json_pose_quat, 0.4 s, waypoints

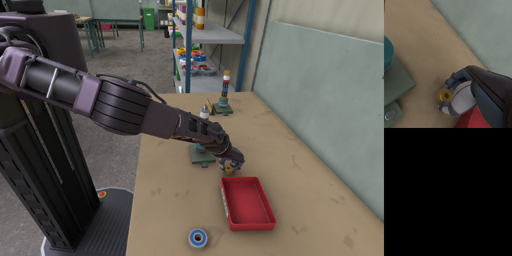R 611 -29 17, 0 0 -100, 88 48 0, 22, tips 12 20 104, 20 54 105, 6 55 105, -9 36 47, -18 35 43. Camera 521 -537 506, -7 83 -55, 99 11 3
{"arm": {"position": [0.611, -0.029, 0.017], "rotation": [0.000, 0.508, 0.861, -0.001], "gripper": 0.022, "thumb": [0.012, 0.020, 0.104], "index": [0.020, 0.054, 0.105], "middle": [0.006, 0.055, 0.105], "ring": [-0.009, 0.036, 0.047], "little": [-0.018, 0.035, 0.043]}}

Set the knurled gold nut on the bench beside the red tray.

{"arm": {"position": [0.612, -0.030, 0.012], "rotation": [0.001, 0.512, 0.859, -0.001], "gripper": 0.028, "thumb": [0.012, 0.016, 0.104], "index": [0.020, 0.059, 0.105], "middle": [0.006, 0.059, 0.105]}}
